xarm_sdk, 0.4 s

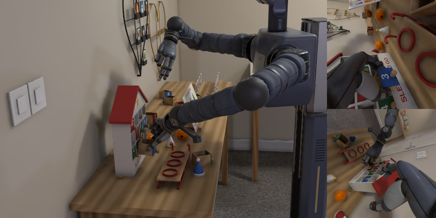R 487 -98 312, 42 0 -91, 0 100 0, 73, tips 15 3 125, 24 90 126, 6 91 126, -10 41 66, -21 39 59. L 551 121 91, 67 -19 -72, 26 97 -1, 45, tips 14 -14 124, 24 -74 125, 6 -74 125, -10 -43 56, -22 -41 51. Base. Camera 593 1575 667, -6 -96 -29, -100 7 -4
right.set_servo_cartesian([487.4, -98.5, 312.0, -180.0, 25.0, 179.9])
right.set_gripper_position(645)
right.move_thumb(14.8, 2.7, 124.6)
right.move_index(24.0, 90.3, 125.6)
right.move_middle(6.1, 90.8, 125.8)
right.move_ring(-9.8, 40.7, 66.2)
right.move_little(-21.5, 39.3, 59.2)
left.set_servo_cartesian([551.0, 121.2, 91.2, -179.2, 44.0, 165.6])
left.set_gripper_position(400)
left.move_thumb(14.4, -14.0, 124.3)
left.move_index(24.1, -74.1, 125.3)
left.move_middle(6.3, -74.3, 125.5)
left.move_ring(-9.7, -43.2, 55.8)
left.move_little(-21.7, -41.5, 51.3)
base.move(0.0, 0.0, 0.0)

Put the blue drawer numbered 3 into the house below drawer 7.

right.set_servo_cartesian([487.5, -98.6, 312.0, -180.0, 25.0, 179.9])
right.set_gripper_position(646)
right.move_thumb(14.7, 2.8, 124.6)
right.move_index(23.9, 90.2, 125.6)
right.move_middle(6.2, 90.7, 125.9)
right.move_ring(-9.8, 40.7, 66.3)
right.move_little(-21.3, 39.3, 58.5)
left.set_servo_cartesian([570.7, 114.7, 92.8, -178.8, 39.5, 165.8])
left.set_gripper_position(269)
left.move_thumb(15.0, -33.1, 121.3)
left.move_index(22.5, -65.0, 123.4)
left.move_middle(5.6, -64.4, 123.0)
left.move_ring(-9.9, -42.6, 55.8)
left.move_little(-21.0, -40.7, 52.2)
base.move(-0.1, 0.0, 0.0)
